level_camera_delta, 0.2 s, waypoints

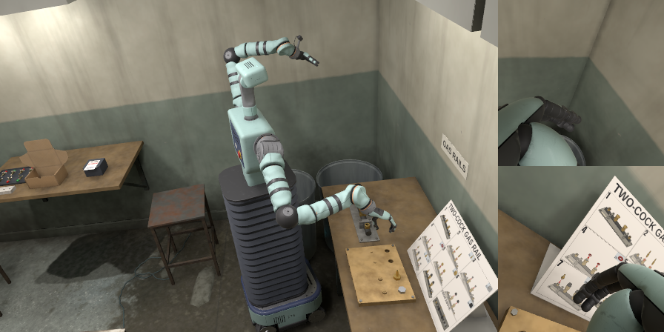R 378 1155 1235, 8 100 1, 91 -7 -41, 40, tips 13 13 104, 18 66 105, 4 66 105. L 244 689 2018, 76 53 -37, -20 -36 -91, 81, tips 13 10 103, 18 -89 104, 3 -89 105. Base. Camera 1287, -8 53 85, 99 16 0

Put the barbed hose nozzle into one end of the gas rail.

R508529406500504502501t500500500i500500500m500500500 L500500501500500500500 B501500500
